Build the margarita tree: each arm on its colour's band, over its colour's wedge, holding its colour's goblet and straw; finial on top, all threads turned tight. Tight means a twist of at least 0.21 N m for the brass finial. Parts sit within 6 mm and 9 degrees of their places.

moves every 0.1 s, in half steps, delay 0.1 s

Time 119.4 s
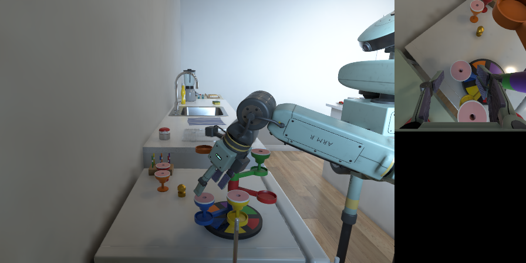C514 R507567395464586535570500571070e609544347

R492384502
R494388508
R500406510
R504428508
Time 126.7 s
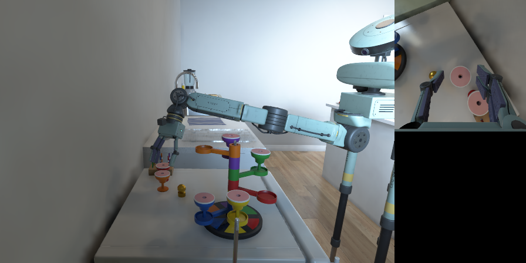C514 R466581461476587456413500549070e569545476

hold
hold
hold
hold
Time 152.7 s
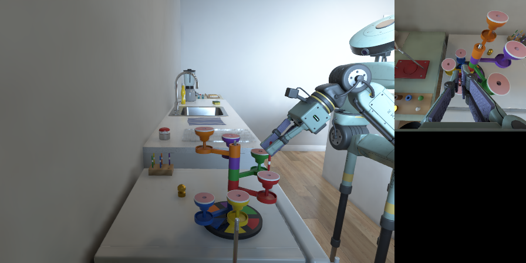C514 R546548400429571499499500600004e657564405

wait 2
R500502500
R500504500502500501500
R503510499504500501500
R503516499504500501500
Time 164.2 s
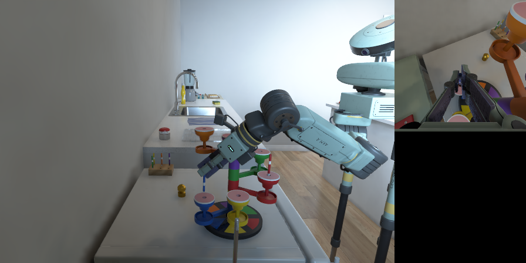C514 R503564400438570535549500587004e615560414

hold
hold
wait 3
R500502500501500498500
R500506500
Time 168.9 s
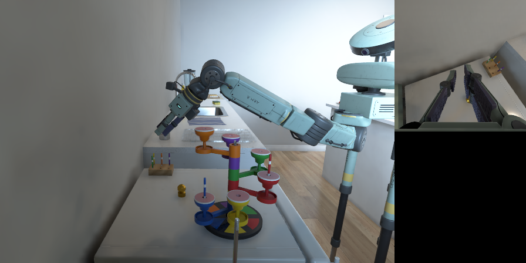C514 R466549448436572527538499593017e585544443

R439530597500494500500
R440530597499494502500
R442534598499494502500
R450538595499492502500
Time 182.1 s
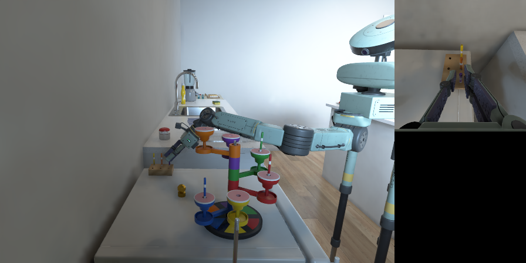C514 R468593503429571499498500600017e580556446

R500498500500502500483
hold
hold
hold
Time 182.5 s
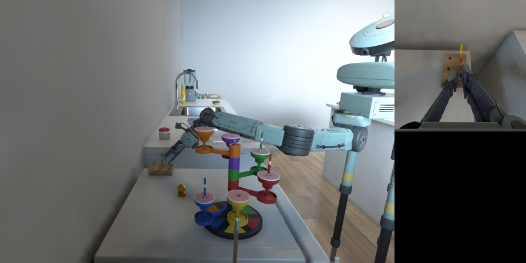C514 R468593503429571499499500600005e580556445

hold
hold
hold
hold
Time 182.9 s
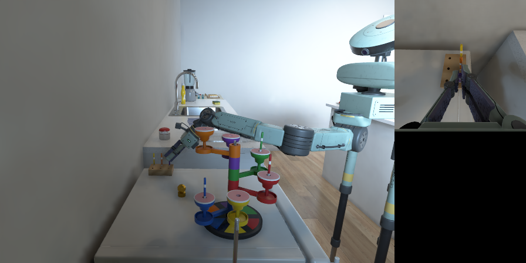C514 R468593503429571499499500600004e580556445

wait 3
R500496500
R500486500
R500474500
R502462501
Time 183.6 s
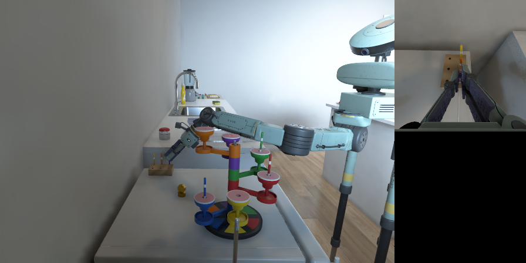C514 R468591503429571499499500600004e580555446

R503454499
R505448493
R512446485500502500500
R527444467500508500500
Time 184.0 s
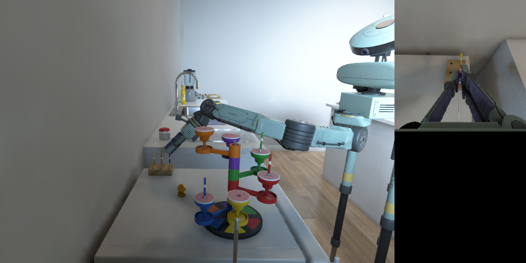C514 R469582503429571499499500600004e581551446

R542444450500512500500
R554444435503514499500
R562440425501516498500
R568440421500518500500
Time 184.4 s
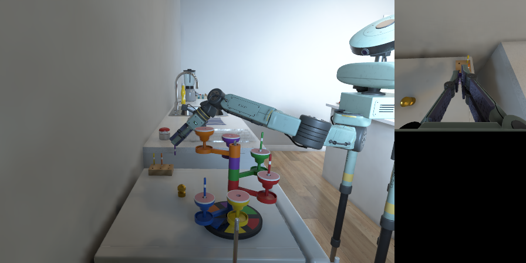C514 R479569491430571506508500600004e594546432

R568442421500518500500
R566442420501518498500
R565442422501518498500
R569440419500518500500e562510459
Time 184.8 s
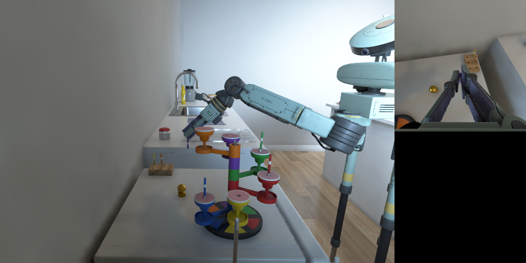C514 R491557476431571514520500598004e606546422

R568440421500518500500
R568442421501520498500
R567440418501520498500
R567440418500518500500
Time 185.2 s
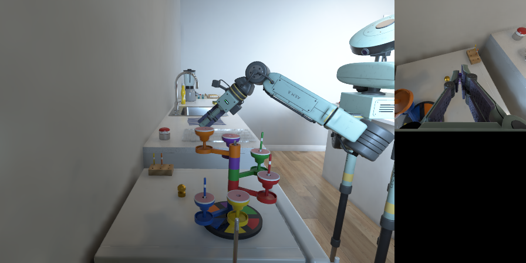C514 R508543457434571525535500594004e621547413

R565444422500516500500
R560454430501516498500
R549466442501514498500
R533484457498510499500
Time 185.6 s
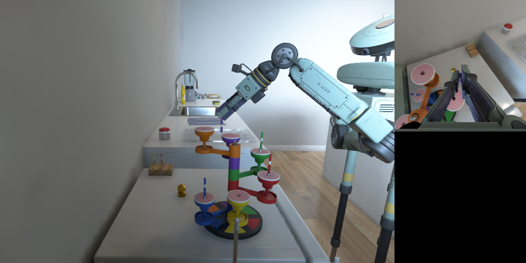C514 R521531441437570533546500589004e629546411

R517500477
R508506490500502500500
hold
R500502500
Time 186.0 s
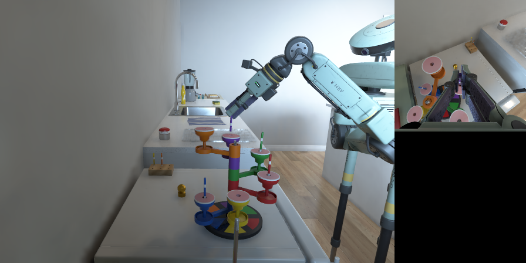C514 R525531437438571535549500587004e631547410

hold
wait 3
R500504500
R500506500
R500510500498500499500
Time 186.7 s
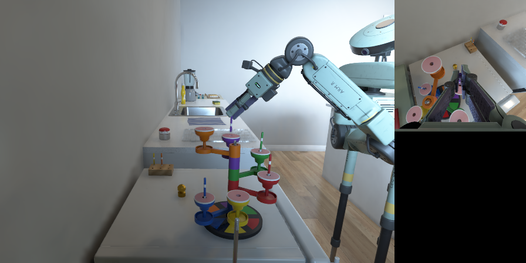C514 R525532437438571535549500587004e631548410

R502516501
R502520501498500499500
R500522500
R500524500
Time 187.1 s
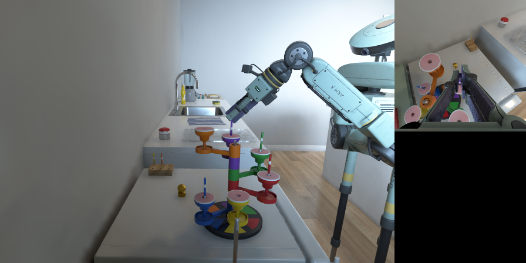C514 R525535437438571534549501587004e632550409

R500526500
R500520500
R500510500500500500511
R500504500
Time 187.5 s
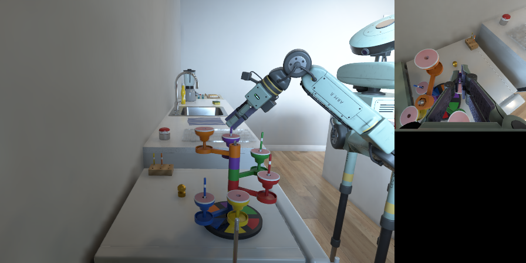C514 R525539437439571534549501587004e633553409

hold
hold
hold
hold
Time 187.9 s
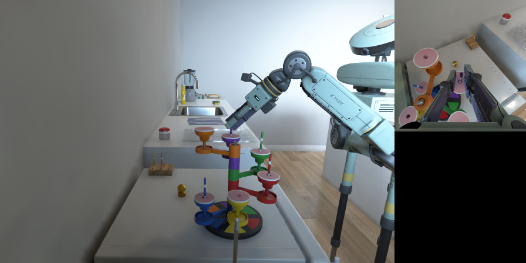C514 R525540437438571534549501587017e633553408

hold
hold
R501498498
R505494498
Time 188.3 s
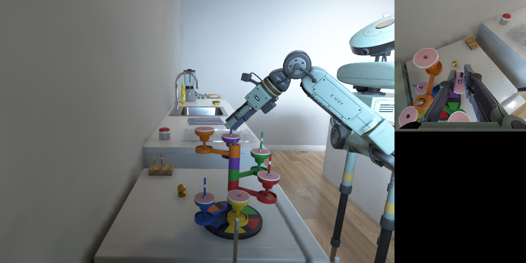C514 R525540437439571534549501587017e633553408

R513484494
R519470490
R511456493
R494446504
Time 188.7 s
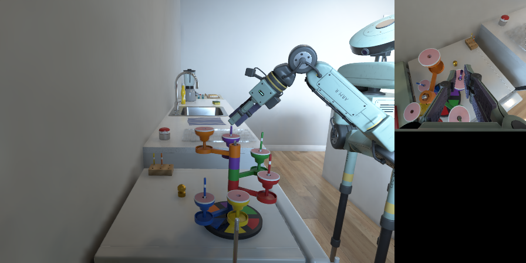C514 R528534435438571534549501587017e634550409

R464440521
R439438533
R422440544
R417446550
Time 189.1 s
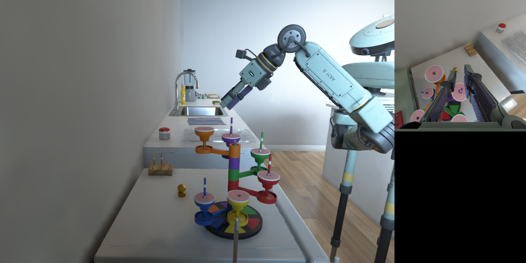C514 R519522440439572534549501587017e625541414

R419466557
R426494560
R434530563
R441558568
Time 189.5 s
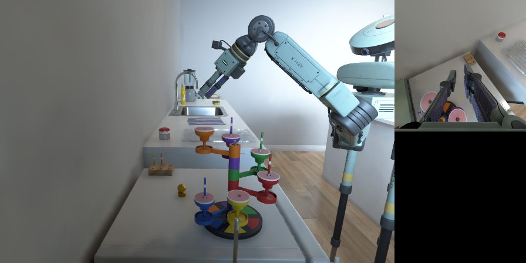C514 R501519454439572534549501587017e608532426

R446576572
R446580572502500501500
R445580569
R440580570
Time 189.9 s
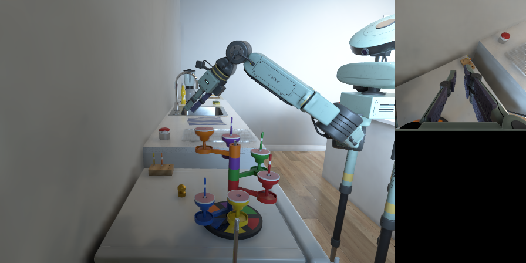C514 R489535469439571534549500587017e600539429

R440580570
R441580568
R441580568e453542534
R441580566
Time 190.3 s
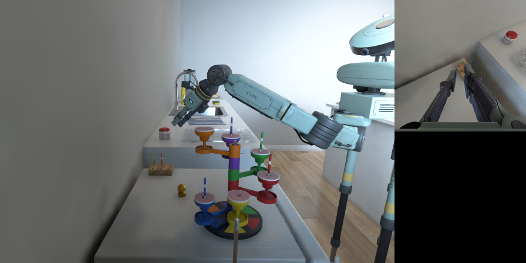C514 R476552484439571534549500587017e590547435

R441580568
R441578566
R446576559
R457570548
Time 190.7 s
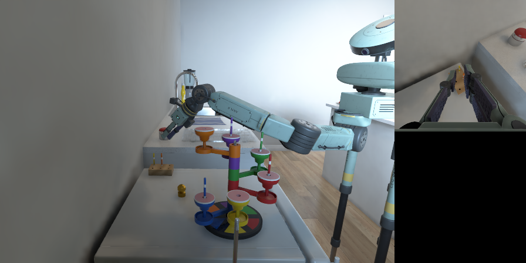C514 R465567497439571534549500587017e583552443

R471556532
R486540516501498503500
R494522504
R498510499
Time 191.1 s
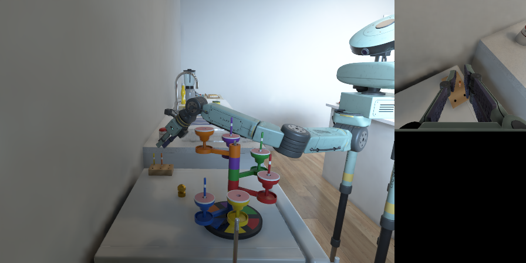C514 R459578503438571534549500587017e578558448

hold
hold
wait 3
R500508500
R500518500
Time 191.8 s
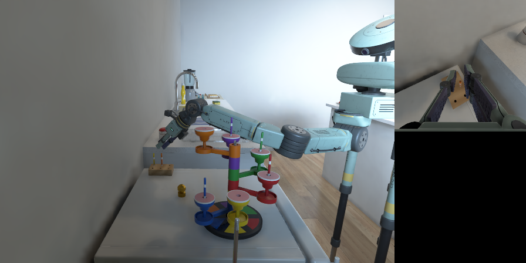C514 R459579503438571534549500587017e578559448

R500536500
R500550500
R500554500
R500550500
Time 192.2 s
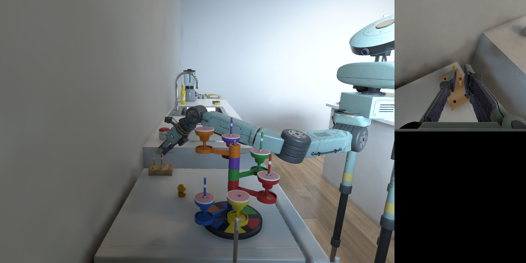C514 R459588503438571534549500587017e579564447

R502532501501502498500
R500514500
R500504500500500500500
hold
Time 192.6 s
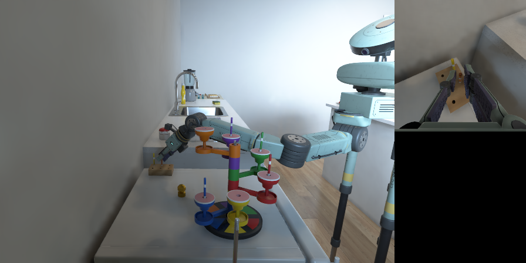C514 R460593503439571535549500587017e579566447

hold
R501500498500500500483
hold
hold
hold
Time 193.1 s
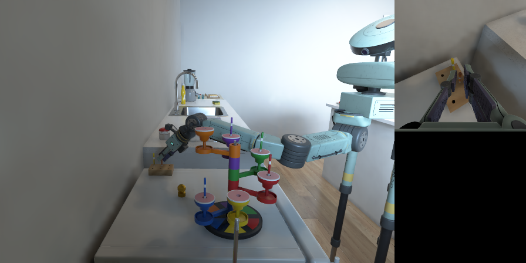C514 R460593503439571535549500587008e579566446

hold
hold
hold
hold
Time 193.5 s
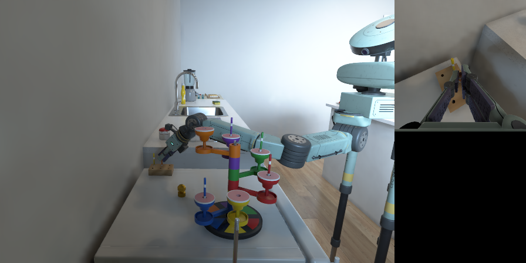C514 R460593503439571535549500587005e579566446

hold
hold
R500498500
R500494500
R500484500
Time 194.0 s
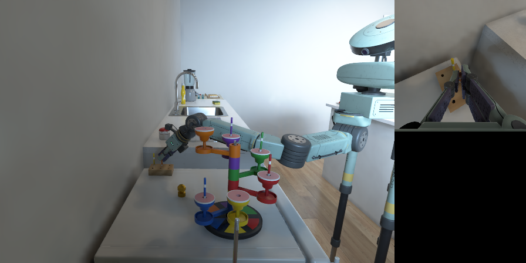C514 R460592503439571535549500587004e579566446

R500474500
R500462500
R500452500
R505448493500498500500
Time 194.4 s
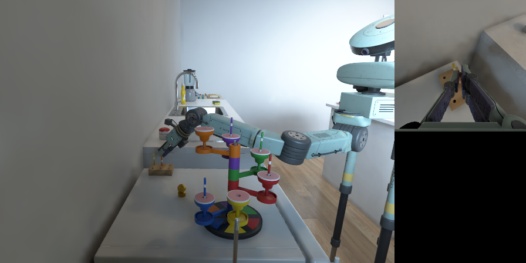C514 R460586503439571535549500587004e579563447

R511444481500496500500
R522440459500492500500
R534436438500488500500
R544432420500486500500
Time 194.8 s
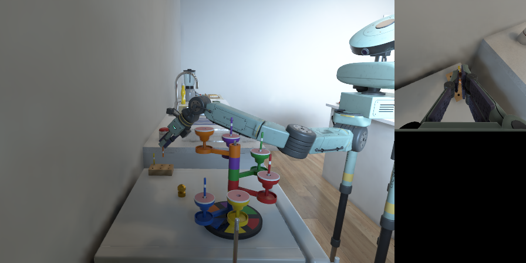C514 R464572494436571531544500590004e583555442

R549434414501484498500
R550434410501482498500
R550432410498482499500
R551430408500482500500
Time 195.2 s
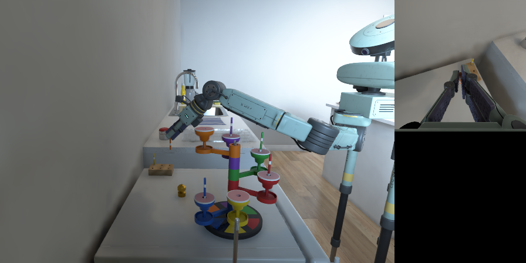C514 R474559478433571524533500594004e591549433

R550432410501484498500
R551432408500484500500
R550432410500482500500
R551432408498482499500
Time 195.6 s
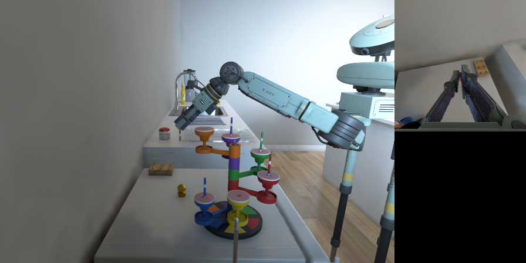C514 R485544458431570515521500598004e603542425

R551432408499482497500
R550434410500482500500
R550434410500482500500
R545444419500484500500
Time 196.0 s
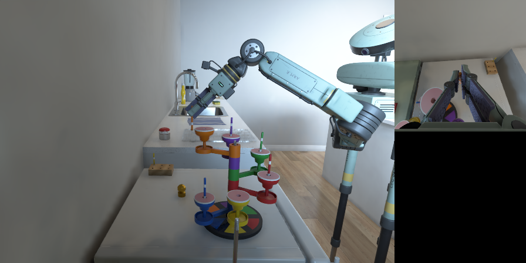C514 R497528436429571505507500600004e616533421

R538456431500486500500
R526480454500490500500e515496495
R514496473
R504506489498498499500
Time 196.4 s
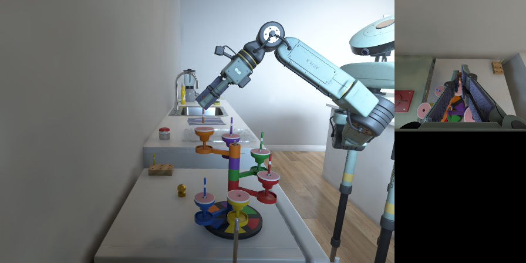C514 R504522425429571500499500600004e620531420

hold
hold
R500502500
hold
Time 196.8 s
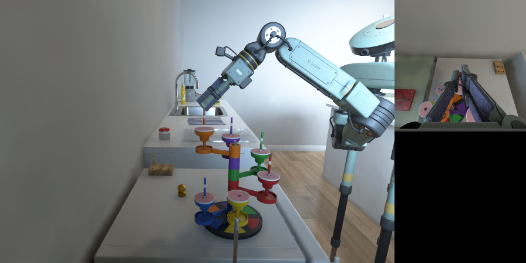C514 R504523425429571499499500600004e621531420

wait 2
R499502502
R499506502499500497500
R499510502
R501514503497500497500
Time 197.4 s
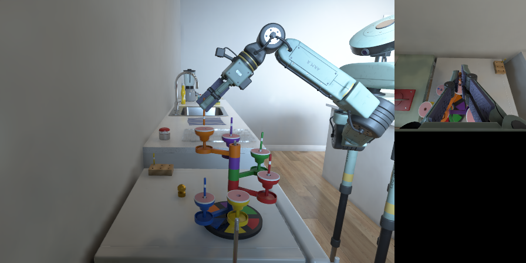C514 R504524425430572499499501600004e620531419

R502520501
R500522500
R500526500
R500526500
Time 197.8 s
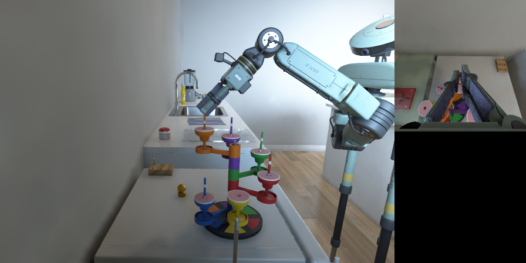C514 R504528426431572498499502600004e622533418

R500520500
R500510500500500500511
R500504500
hold
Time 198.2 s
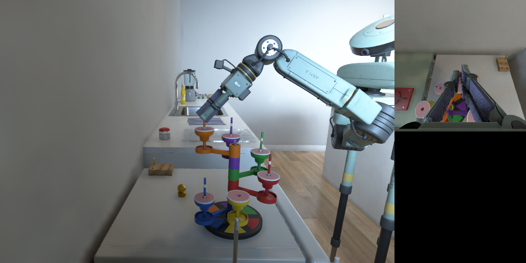C514 R504531426431572498499502600006e622535417

hold
hold
hold
hold
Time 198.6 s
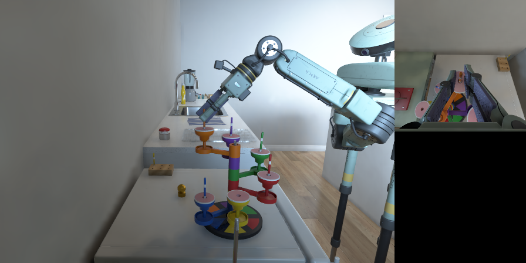C514 R504532426431572498499502600017e622535417

hold
hold
R502498501
R506494500
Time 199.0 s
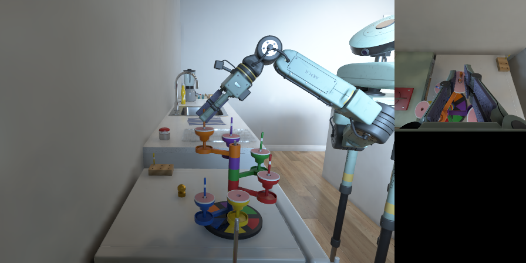C514 R504532426431572498499502600017e622535417

R516484502
R526476505
R528476521
R526484539500502500500
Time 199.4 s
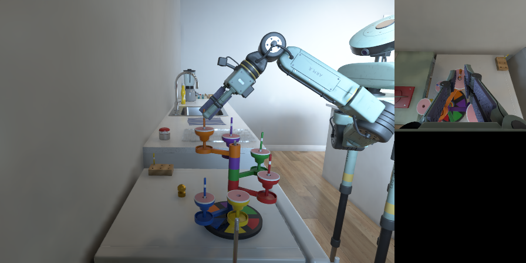C514 R508528426431572498499502600017e625533417

R515504568500506500500
R503524589500508500500
R491540603502508501500
R486546608503508499500
